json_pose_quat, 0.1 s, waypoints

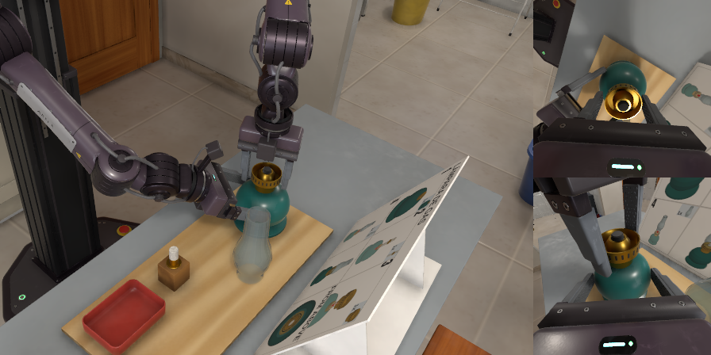R 505 74 79, 44 77 -46, 87 -50 0, 102. L 516 91 127, 0 0 -100, 89 45 0, 68. Base. Camera 940 -553 784, -42 64 -65, 78 62 11
{"right": {"position": [0.505, 0.074, 0.079], "rotation": [0.261, -0.739, -0.428, -0.451], "gripper": 0.102}, "left": {"position": [0.516, 0.091, 0.127], "rotation": [0.001, -0.526, -0.850, -0.002], "gripper": 0.068}, "base": [0.000, 0.000, 0.000]}

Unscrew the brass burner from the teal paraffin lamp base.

{"right": {"position": [0.505, 0.075, 0.079], "rotation": [0.262, -0.738, -0.428, -0.452], "gripper": 0.094}, "left": {"position": [0.515, 0.093, 0.127], "rotation": [0.000, -0.592, -0.806, 0.002]}}
